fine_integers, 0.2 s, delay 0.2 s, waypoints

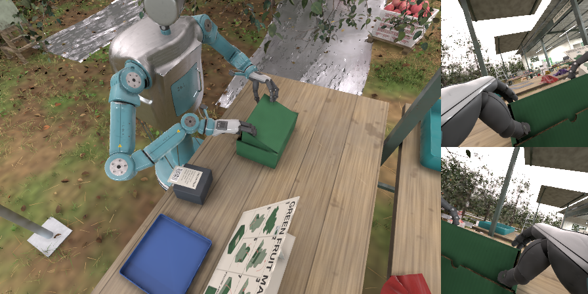R 508 -106 135, 44 54 -72, 85 1 53, 61, tips 15 9 125, 21 84 125, 4 85 125. L 504 100 137, 46 -53 -72, -85 -1 -53, 55, tips 15 -12 124, 21 -80 125, 5 -84 126. Base. Camera 763 -667 810, -35 52 -78, 87 49 -6
50800,-10556,13537,-18677,-22260,-11808,6051,1527,947,12461,2097,8449,12546,367,8547,12541,50410,9987,13720,-18968,22043,-11806,5463,1522,-1211,12419,2071,-7990,12541,470,-8360,12568,0,0,0

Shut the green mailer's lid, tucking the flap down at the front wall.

49895,-10614,13152,-18990,-20750,-8407,6481,1527,650,12461,2097,8649,12546,445,8639,12454,49560,9955,13341,-21883,23314,-9640,5692,1519,-1082,12420,2071,-8187,12541,471,-8496,12574,-62,-25,-5
